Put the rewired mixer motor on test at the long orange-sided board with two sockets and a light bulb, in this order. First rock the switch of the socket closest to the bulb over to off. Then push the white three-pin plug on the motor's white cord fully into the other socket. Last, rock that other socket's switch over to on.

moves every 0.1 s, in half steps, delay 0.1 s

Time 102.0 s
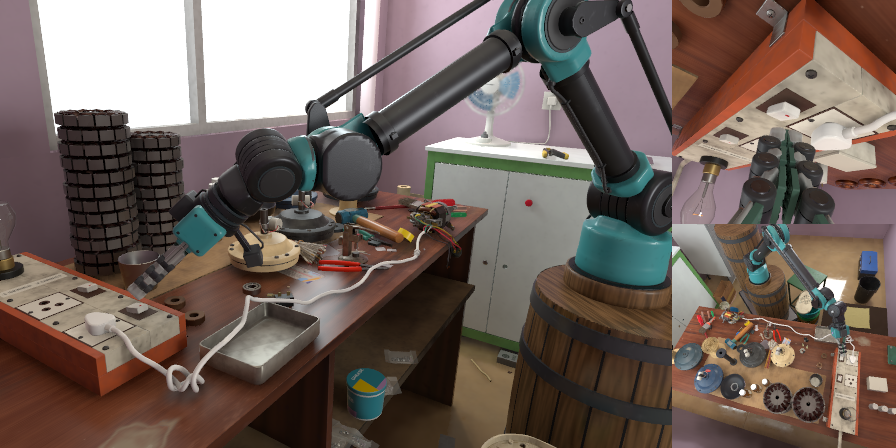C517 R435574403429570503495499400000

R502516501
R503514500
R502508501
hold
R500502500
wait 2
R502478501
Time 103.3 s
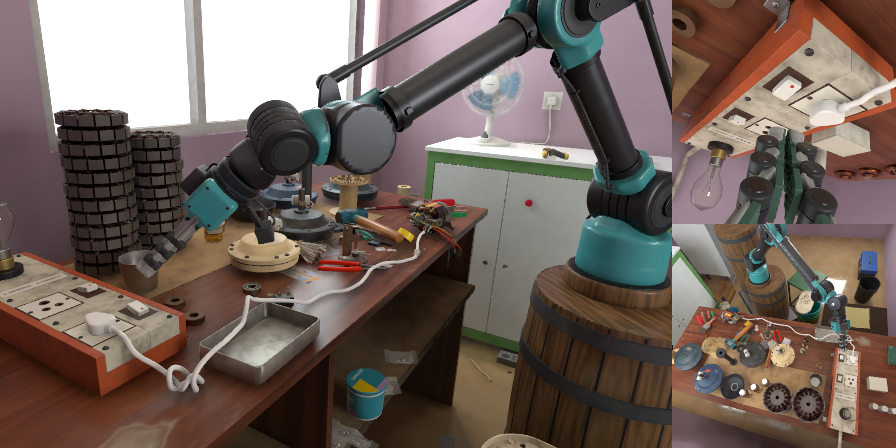C517 R442560402429571503495500400011

R550426497500500500540
R541438498500500500536
R531452498
R523464499
R512480501
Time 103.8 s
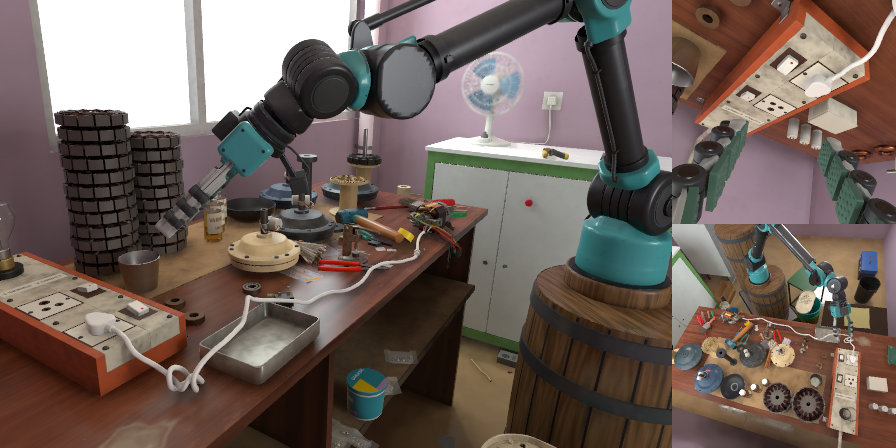C517 R452545402430571503495500400060

R504492501
hold
hold
hold
hold
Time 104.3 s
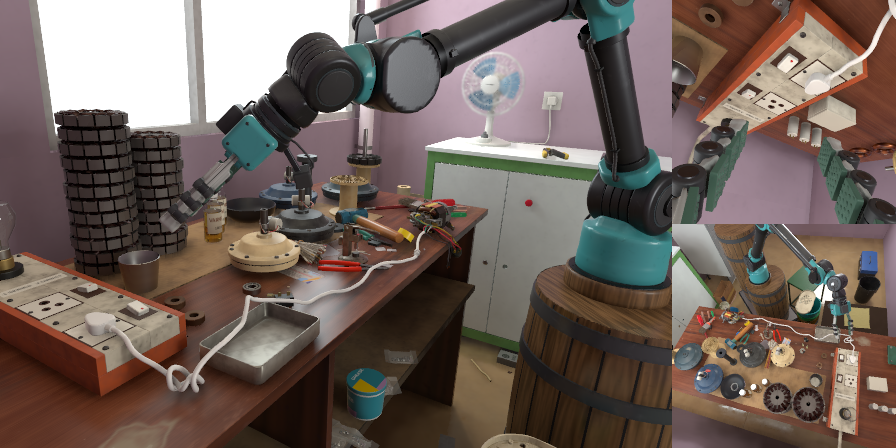C517 R452544401430571503495500400060

hold
hold
hold
hold
hold
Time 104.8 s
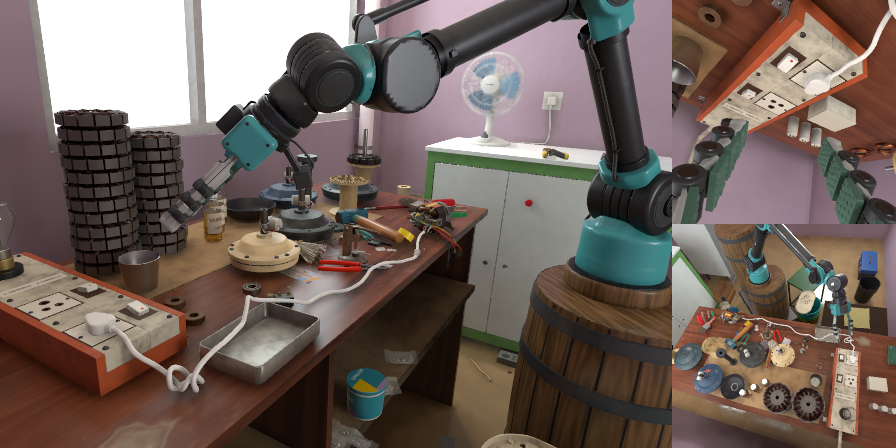C517 R452544401430571503495500400060

done
